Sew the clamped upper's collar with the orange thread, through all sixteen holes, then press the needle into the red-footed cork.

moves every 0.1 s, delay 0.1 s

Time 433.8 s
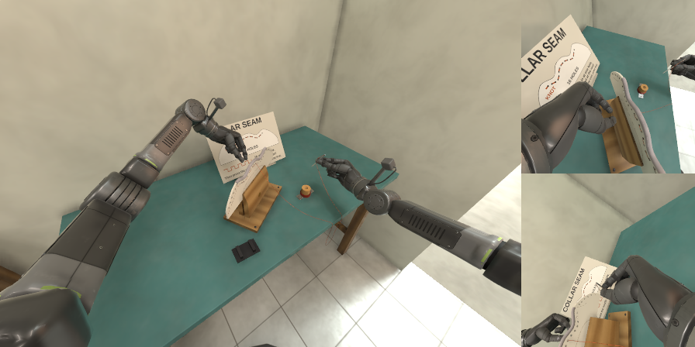C540 R549595383413491548546521586000t514539625i517551626m507544571r490540563l479540556e612577270 L483594389547576455458474413000t515464625i516442626m506456574r491460566l478461560e422571319 E514535

R457501496506503521500
R458501495505504521500e467528511
R458500493504505521500e464526510
R457500491504506520500e461527508
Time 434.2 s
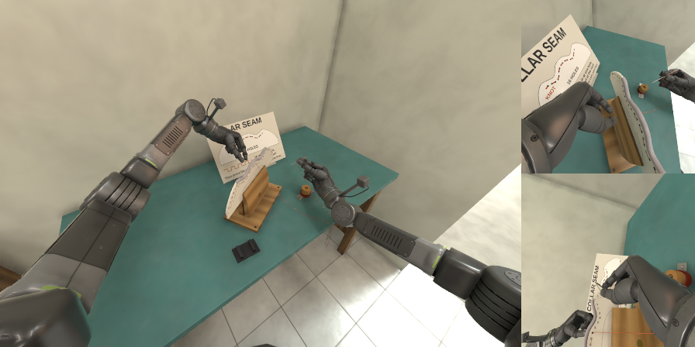C540 R533594382421464550542527586000t514539625i517551626m507544571r490540563l479540556e600589274 L483594389547576455458474413000t515464625i516442626m506456574r491460566l478461560e422571319 E514535

R458499490504506520500e457528506
R462499490503506518500e459524504
R469498491502505515500
R477498492501504511500
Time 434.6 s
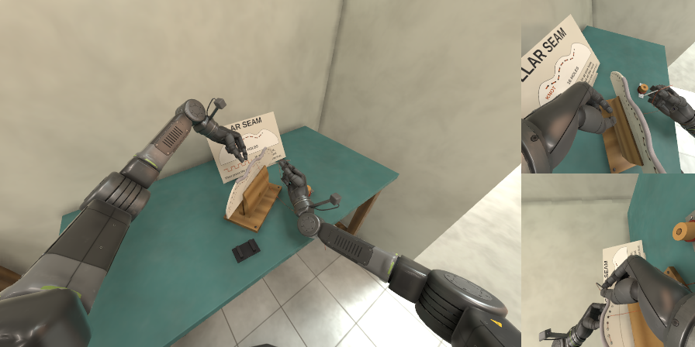C540 R517594379438442553541534585000t514539625i517551626m507544571r490540563l479540556e585600276 L483595389547576455458474413000t515464625i516442626m506456574r491460566l478461560e423571319 E514535

R485498494501503507500
R492498496500501504500
hold
hold
